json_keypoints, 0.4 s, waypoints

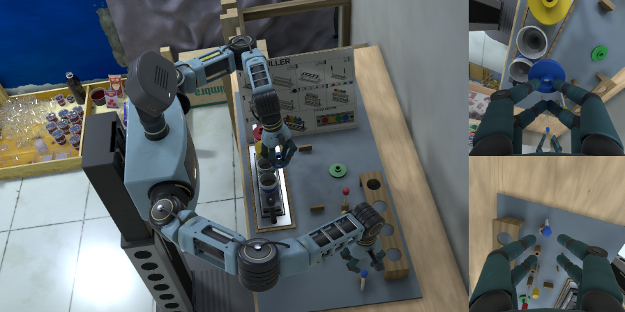R 551 -299 175, 0 0 -100, -97 -25 0, 30, tips 18 -23 131, 19 23 131, -19 24 131, -19 -24 131. L 377 37 245, 10 -18 -98, 90 43 1, 15, tips 19 15 130, 19 -16 130, -19 -5 127, -19 5 127. Base. Camera 334 -988 1601, -6 62 -79, 99 -8 -14
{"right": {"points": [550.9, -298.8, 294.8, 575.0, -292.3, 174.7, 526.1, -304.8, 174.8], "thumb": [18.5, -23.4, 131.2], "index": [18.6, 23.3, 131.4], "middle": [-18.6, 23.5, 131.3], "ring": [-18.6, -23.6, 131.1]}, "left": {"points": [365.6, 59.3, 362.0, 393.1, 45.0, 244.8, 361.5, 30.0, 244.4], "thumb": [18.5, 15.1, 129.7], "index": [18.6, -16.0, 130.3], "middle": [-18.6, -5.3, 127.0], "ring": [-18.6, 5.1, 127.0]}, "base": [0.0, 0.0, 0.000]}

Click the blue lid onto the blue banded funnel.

{"right": {"points": [550.9, -299.1, 294.7, 574.9, -292.7, 174.7, 526.1, -305.1, 174.8], "index": [18.6, 23.5, 131.4], "middle": [-18.6, 23.7, 131.3], "ring": [-18.6, -23.7, 131.1]}, "left": {"points": [323.5, 24.2, 358.1, 342.0, 4.7, 240.8, 323.0, -3.0, 240.8], "thumb": [18.5, -1.9, 122.7], "index": [18.6, 12.5, 115.7], "middle": [-18.6, 12.1, 116.6], "ring": [-18.6, -12.4, 117.0]}}
